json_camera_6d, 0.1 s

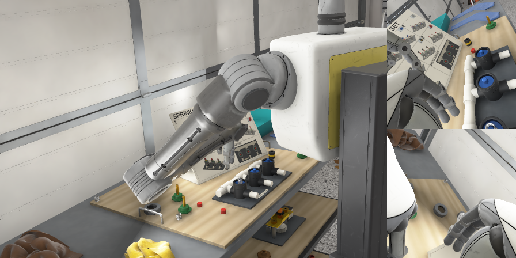R 96 38 1648, 7 95 30, -100 5 6, 39, tips 14 23 134, 25 78 135, 7 78 135, -11 43 71. L 123 118 1549, 7 95 30, -17 31 -94, 39, tips 14 -23 134, 26 -78 136, 6 -78 135, -11 -43 71. Base. Camera 741, -7 -95 -30
{"right": {"position": [0.096, 0.038, 1.648], "rotation": [-0.038, 0.307, -0.951, -0.997, 0.055, 0.057], "gripper": 0.039, "thumb": [0.014, 0.023, 0.134], "index": [0.025, 0.078, 0.135], "middle": [0.007, 0.078, 0.135], "ring": [-0.011, 0.043, 0.071]}, "left": {"position": [0.123, 0.118, 1.549], "rotation": [0.983, -0.019, -0.181, -0.166, 0.313, -0.935], "gripper": 0.039, "thumb": [0.014, -0.023, 0.134], "index": [0.026, -0.078, 0.136], "middle": [0.006, -0.078, 0.135], "ring": [-0.011, -0.043, 0.071]}, "base": [0.000, 0.000, 0.000]}

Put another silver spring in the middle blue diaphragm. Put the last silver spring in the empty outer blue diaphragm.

{"right": {"position": [0.096, 0.038, 1.647], "rotation": [-0.038, 0.308, -0.951, -0.997, 0.056, 0.058], "gripper": 0.039, "thumb": [0.014, 0.023, 0.134], "index": [0.025, 0.078, 0.135], "middle": [0.007, 0.078, 0.135], "ring": [-0.011, 0.043, 0.071]}, "left": {"position": [0.089, 0.108, 1.550], "rotation": [0.990, -0.035, -0.135, -0.118, 0.311, -0.943], "gripper": 0.039, "thumb": [0.014, -0.023, 0.134], "index": [0.026, -0.078, 0.136], "middle": [0.006, -0.078, 0.135], "ring": [-0.011, -0.043, 0.070]}, "base": [0.000, 0.000, 0.000]}
